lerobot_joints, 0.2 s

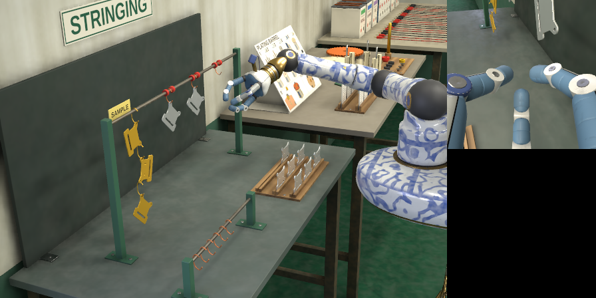R joints 66 101 105 95 128 -51 -116, 628 27 263, 42 84 -34, 77 -53 -37, 21, tips 0 -19 146, 16 9 146, -16 9 146. Torso joints 510. Base. Camera -136 1674 855, 40 -83 -38, -91 -42 -4
{"j1.pos": 66.1, "j2.pos": 100.7, "j3.pos": 105.0, "j4.pos": 95.0, "j5.pos": 127.7, "j6.pos": -51.3, "j7.pos": -116.1, "grip.pos": 15, "thumb_x.pos": 0.0, "thumb_y.pos": -18.5, "thumb_z.pos": 146.4, "index_x.pos": 16.2, "index_y.pos": 9.1, "index_z.pos": 146.2, "middle_x.pos": -16.0, "middle_y.pos": 9.4, "middle_z.pos": 146.2, "t1.pos": 509.8, "forward.pos": 0.0, "left.pos": 0.0, "turn_left.pos": 0.0}

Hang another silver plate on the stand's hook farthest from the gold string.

{"j1.pos": 70.8, "j2.pos": 90.4, "j3.pos": 99.0, "j4.pos": 101.6, "j5.pos": 124.5, "j6.pos": -46.1, "j7.pos": -95.8, "grip.pos": 15, "thumb_x.pos": 0.0, "thumb_y.pos": -18.7, "thumb_z.pos": 146.4, "index_x.pos": 16.4, "index_y.pos": 9.1, "index_z.pos": 146.2, "middle_x.pos": -15.6, "middle_y.pos": 9.0, "middle_z.pos": 146.2, "t1.pos": 509.8, "forward.pos": -0.2, "left.pos": 0.0, "turn_left.pos": 0.0}
